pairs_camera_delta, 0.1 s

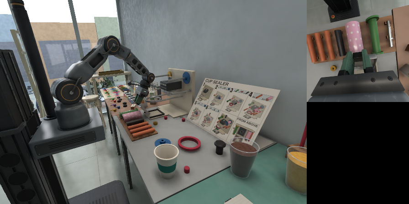R -113 -5 1030, -41 91 8, -41 -26 87, 23. Base. Camera 452, -7 -95 -32

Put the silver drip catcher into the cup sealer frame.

position x=+1 y=+2 z=+0 rotation rx=+0.0 ry=+0.1 rz=+0.0 grip=-10
